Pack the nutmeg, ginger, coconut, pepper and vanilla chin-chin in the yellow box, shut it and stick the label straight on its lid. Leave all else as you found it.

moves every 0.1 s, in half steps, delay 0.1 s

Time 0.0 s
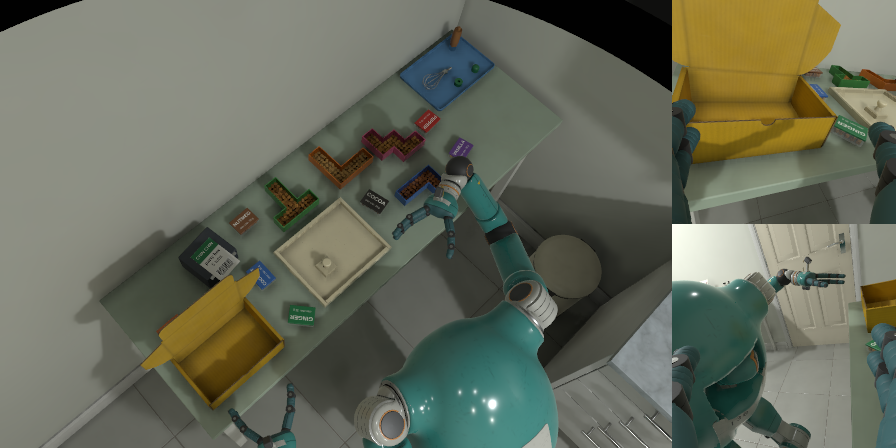C566 R579869405456507410413523544126t500425646i512574647m488574647e648922435 L482891307464520591590483539126t500575645i512426647m488426647e565904221

hold
R500496500 L500496500
R500486500e492490496 L500486500e495512507
R502472499e489478493 L500474500e489514511
R502462499e491466492 L500462500501500502500e489502509
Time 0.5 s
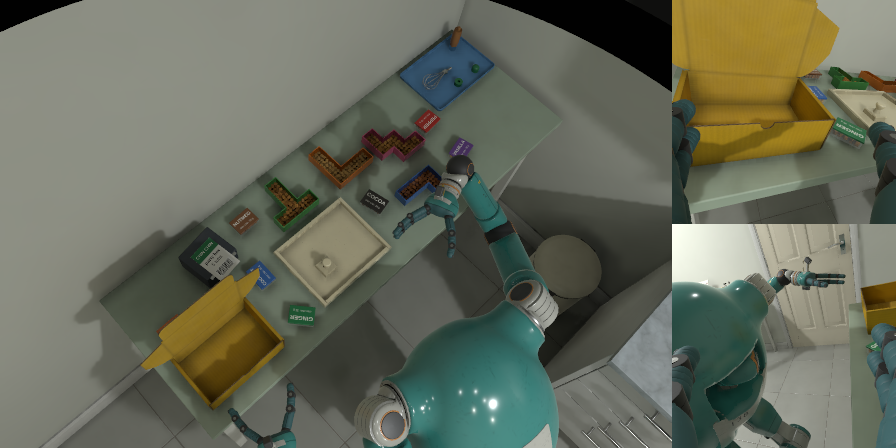C566 R579866405456507410413523544126t500425646i512574647m488574647e647921435 L482888307464520591590483539126t500575645i512426647m488426647e564904221

R500452500501500502500e489456496 L502452499e485488504
R500444500e489450499 L500446500e481482502
R500448497e492450496 L500450500e483478501
R500456497e497454492 L500456500e488478501
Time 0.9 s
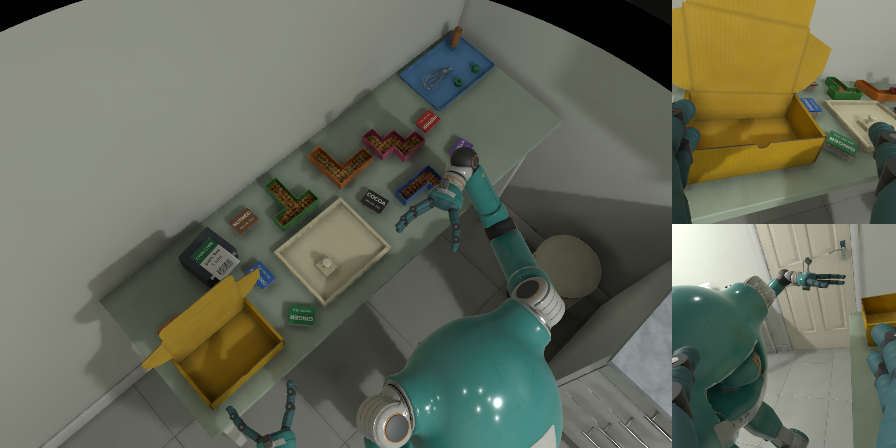C566 R580855404456507410413522544126t500425646i512574647m488574647e645912434 L482877307464520591590483539126t500575645i512426647m488426647e561903223

R500458500e498456491 L500458500e491478502
R500454500e497452492 L500454500503500500500e488476501
R500458500e500454490 L500458500e491476502
R502458499503500500500e501452489 L502460499e490476500
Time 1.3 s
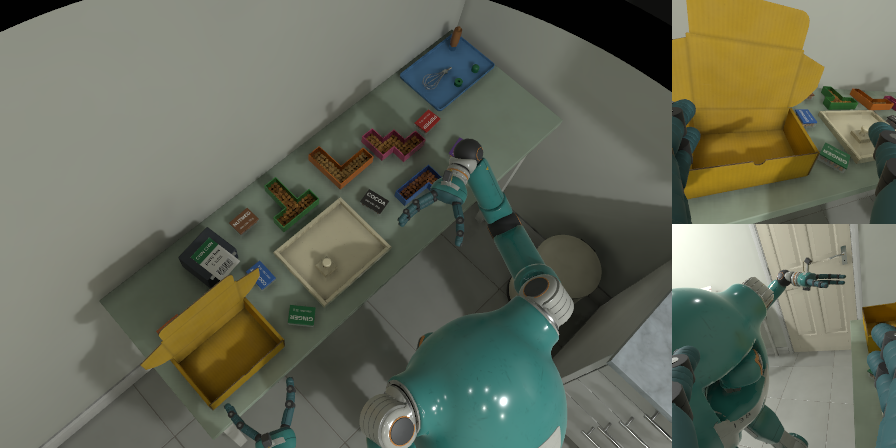C566 R580845404456507410413522544126t500425646i512574647m488574647e644902433 L482867307464518591590483539126t500575645i512426647m488426647e558898223

R502458499e501450489 L502458499e487474500
R502458499e502452486 L500458500e486474498
R500462500e504454482 L500462500e487478500
R498464501e505452481 L500464500e484478500
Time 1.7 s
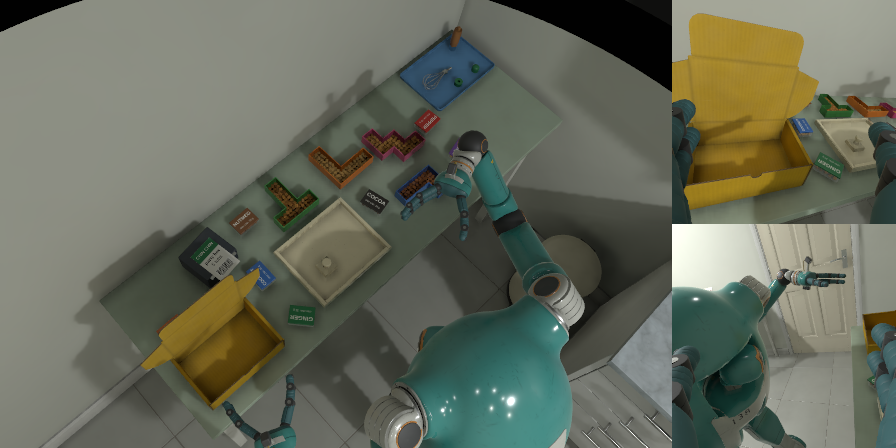C566 R580835404456508410413521544126t500425646i512574647m488574647e644891430 L482858307464518591590483539126t500575645i512426647m488426647e556892223

R498470501499500498500e505454478 L498468501e483480501
R497482502e509460473 L498478501497500500500e487486503
R497498505496500498500e505480478 L498494501496500498500e490494503
R498506504 Le494498502
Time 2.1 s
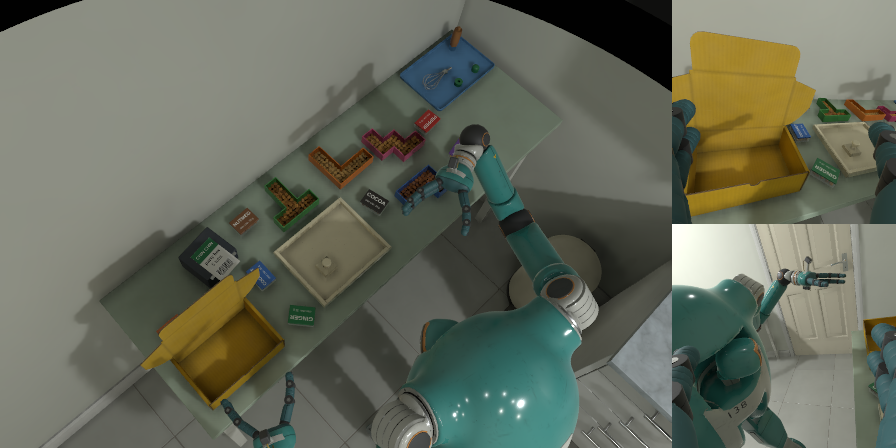C566 R580830404456507410413522544126t500425646i512574647m488574647e646881425 L482852307464519591591483539126t500575645i512426647m488426647e552888223

L500504503499500498500
hold
hold
hold
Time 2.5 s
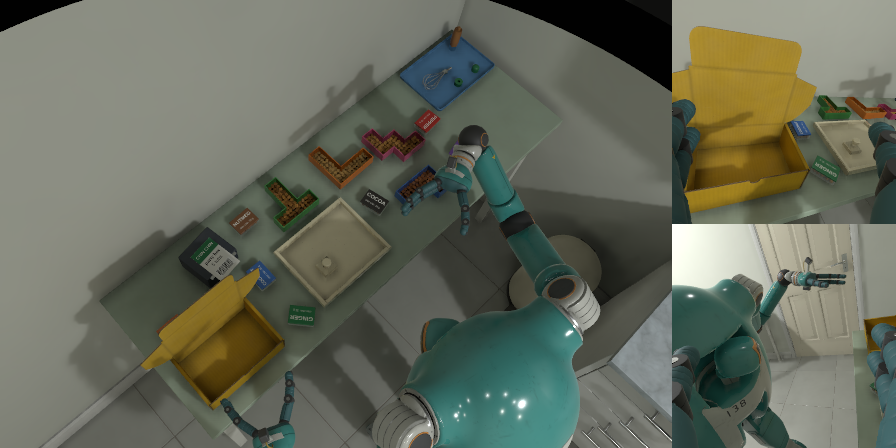C566 R579831405456506410413523544126t500425646i512574647m488574647e646881424 L482853308464521591590483539126t500575645i512426647m488426647e552888223

R500498500
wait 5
B501499500
B502496500
B504492500
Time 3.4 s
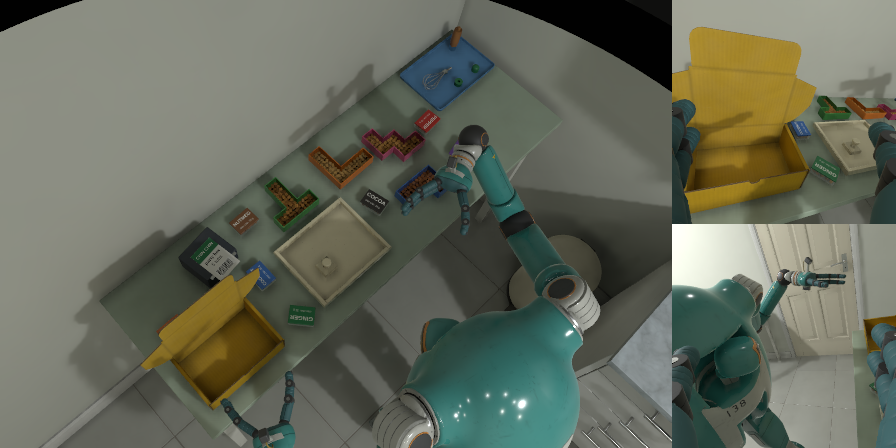C566 R579831405456507410413523544126t500425646i512574647m488574647e646881424 L482853308464520591590483539126t500575645i512426647m488426647e552888224

B506487499
B508483499
B510480499
B512477499
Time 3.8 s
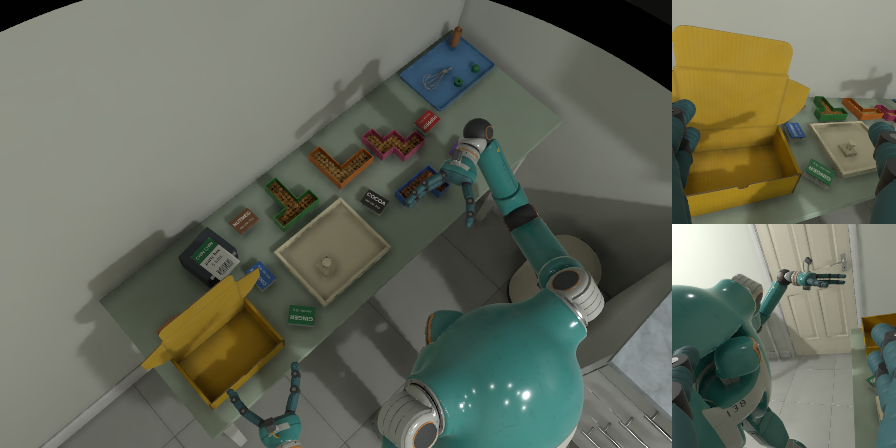C566 R583831411456507410413523544126t500425646i512574647m488574647e649881429 L485853314464520591590483539126t500575645i512426647m488426647e555888229

B514474499
B515471499
L501498502 B516469499
B517467498
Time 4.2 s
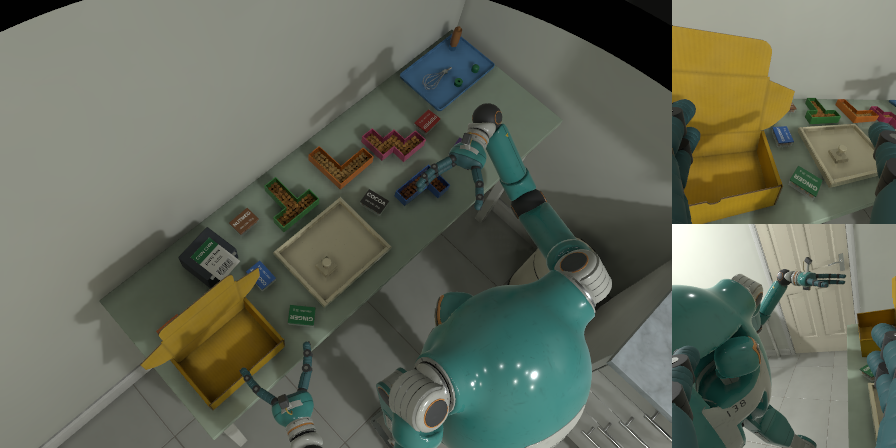C566 R590831423456507411413523544126t500425646i512574647m488574647e656880440 L492853326465520591590483539126t500575645i512426647m488426647e561888240

B518465498
B518463499
B519463499
B519463498
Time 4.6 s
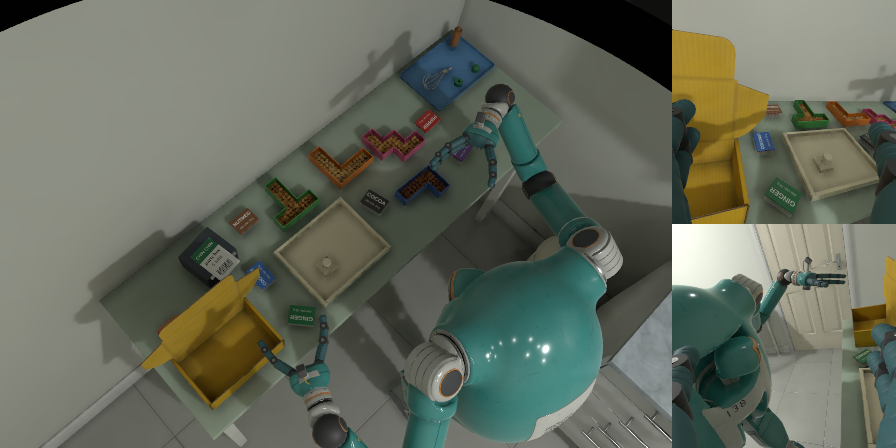C566 R600831438455507411414523545126t500425646i512574647m488574647e665880455 L501853342465520591591483538126t500575645i512426647m488426647e569888255

B519463498
B519463498
B518464499
B517466499
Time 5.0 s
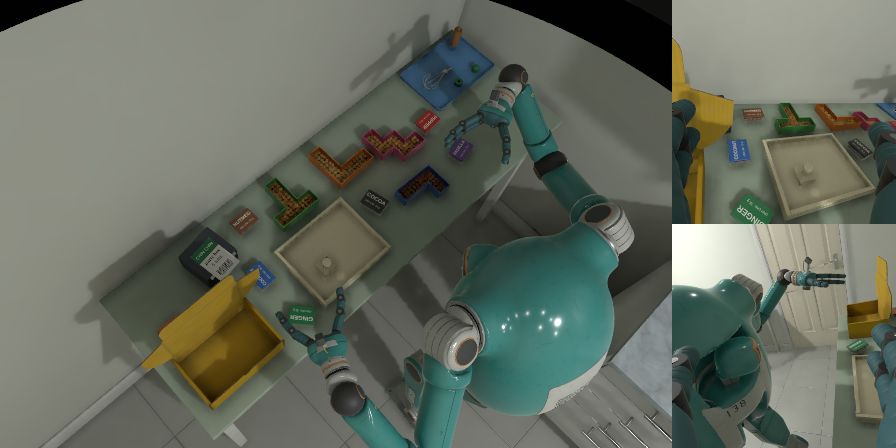C566 R609831455455507411414523545126t500425646i512574647m488574647e675880471 L510853359466520592591483538126t500575645i512426647m488426647e578888272

B516468499
B515470498
B514473498
B513476499
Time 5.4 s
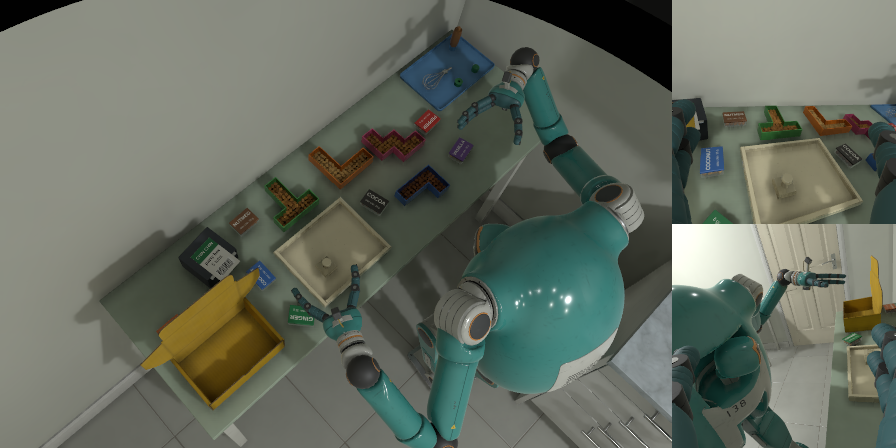C566 R618831468455507411414523546126t500425646i512574647m488574647e684880485 L519852373466520592591483538126t500575645i512426647m488426647e586888286

B511479499
B509483499
B507487500
B505490500
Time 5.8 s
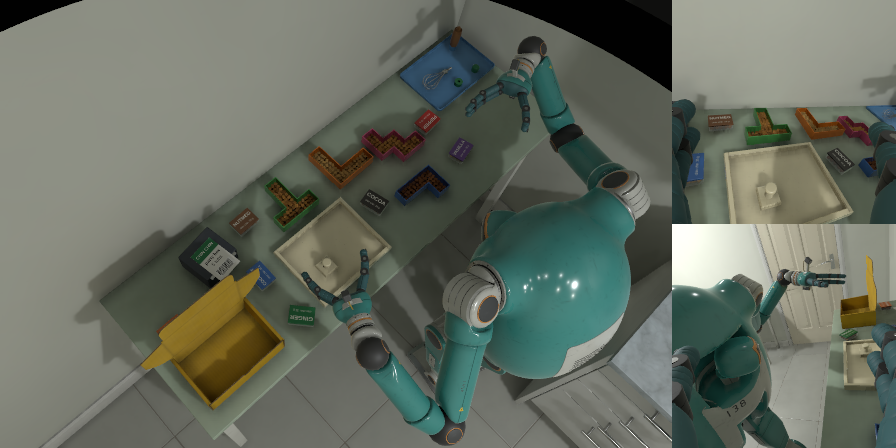C566 R623831477454507411414523546126t500425646i512574647m488574647e690880494 L524852382466520592591483537126t500575645i512426647m488426647e591888295

B502494500
hold
hold
hold
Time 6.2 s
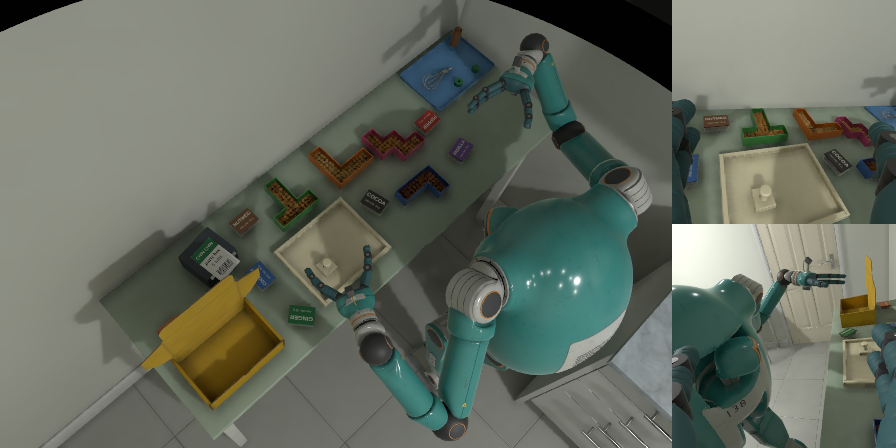C566 R625831479454507411414523546126t500425646i512574647m488574647e691880496 L525852384466520592591483537126t500575645i512426647m488426647e593888298

hold
hold
hold
hold
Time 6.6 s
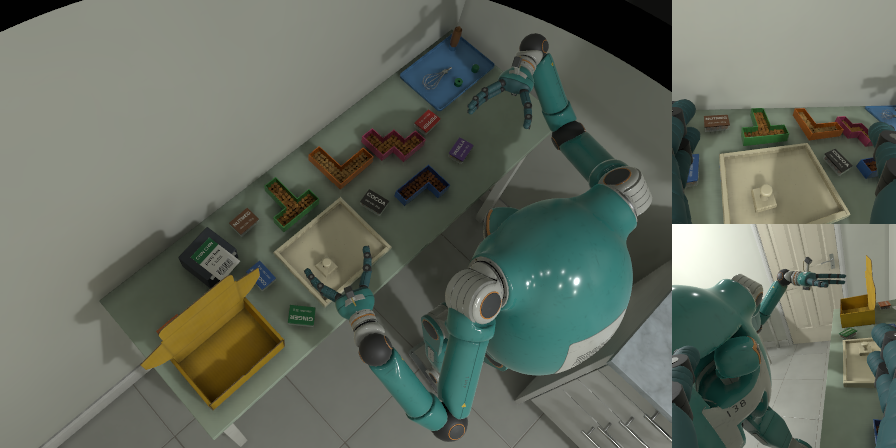C566 R625831478454507411414523546126t500425646i512574647m488574647e691880496 L525852383466520592591483537126t500575645i512426647m488426647e593888298

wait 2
R499498498497500500500
R498492497492500496500
R496488495489502493500
R493484495485502491500
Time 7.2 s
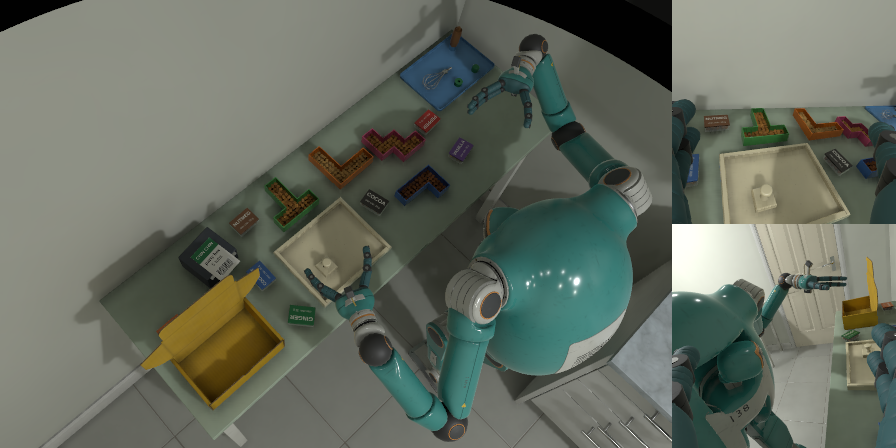C566 R624829478454504411415527545126t500425646i512574647m488574647e691881496 L525852383466520592591483537126t500575645i512426647m488426647e593888298

R493480495481502489500
R492476493477500487500
R491472492472500487500
R491468492466500483500e508504497
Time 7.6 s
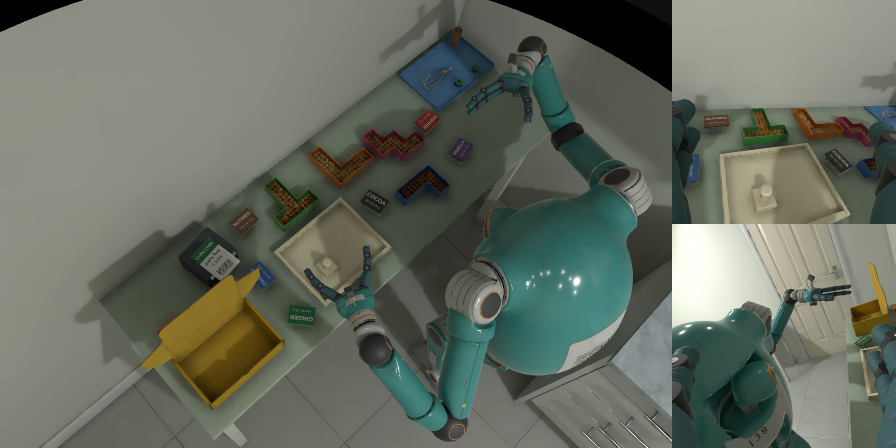C566 R622825477453495412418541541126t500425646i512574647m488574647e691881496 L525852383466520592591483537126t500575645i512426647m488426647e593888298

R492464493463498478500e510502500
R492460496459496477500
R489458499455494475500
R490456500451492473500
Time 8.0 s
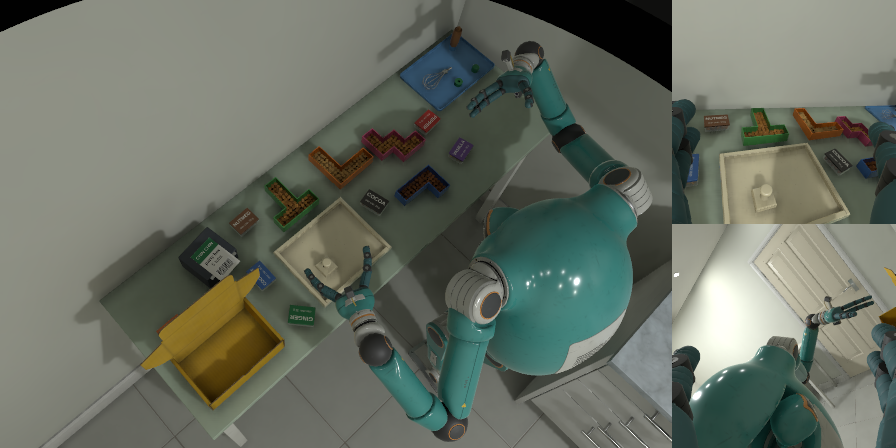C566 R620816476453477415427564523126t500425646i512574647m488574647e692882495 L525853383466520592591483537126t500575645i512426647m488426647e593888298

R490456503446490471500
R489454506444486468500
R489454511440482466500
R488456517436478464500
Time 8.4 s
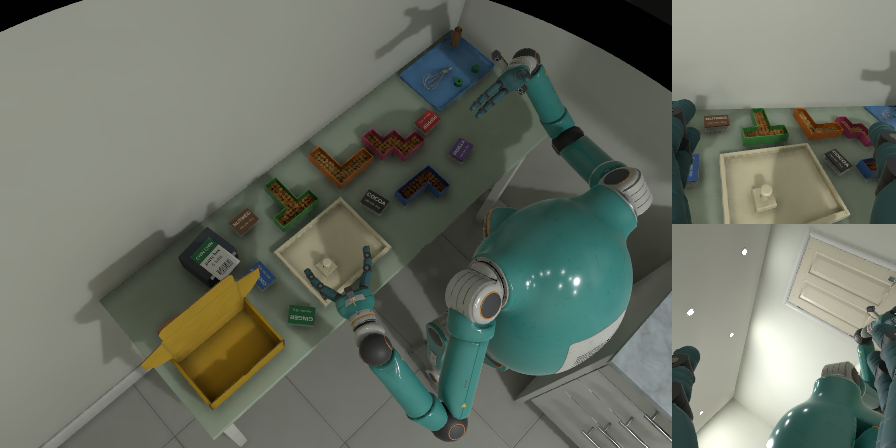C566 R618805477452455424444582486126t500425646i512574647m488574647e692884494 L525852383466520592591483537126t500575645i512426647m488426647e593888298

R486458521430472463500
R484462528427468463500
R482470532426466461500
R479476535425462463500e505512491
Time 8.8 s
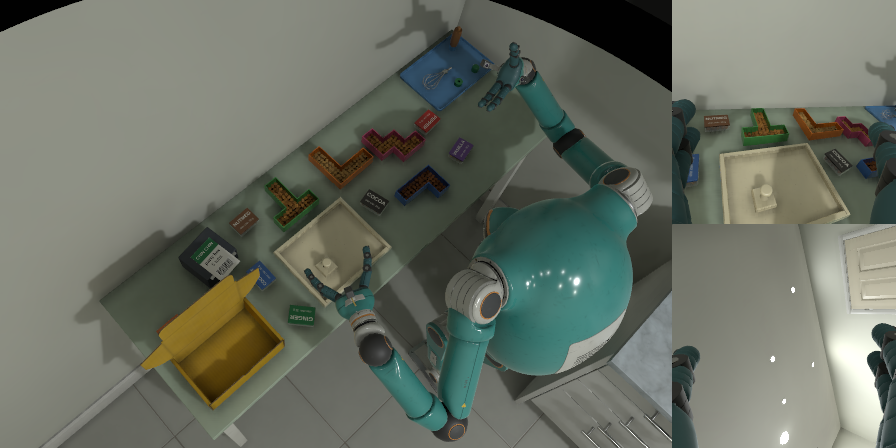C566 R614796483451434444477572435126t500425646i512574647m488574647e694885493 L525852383466520592591483537126t500575645i512426647m488426647e593888298

R477482539420458463500e500514490
R472492542416454464500e503512490
R469504545414452466500e505510491
R465514546414452468500e504510492
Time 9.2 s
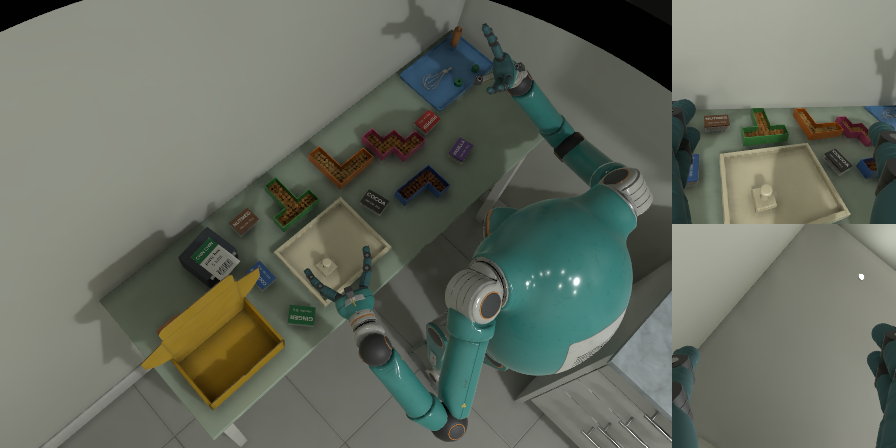C566 R608793492444422472520521404126t500425646i512574647m488574647e695888491 L525852383466520592591483537126t500575645i512426647m488426647e593888298

R461526544412450470500e504510492
R458538541409450472500e507510492
R459546535408452473500
R456560532408454473500
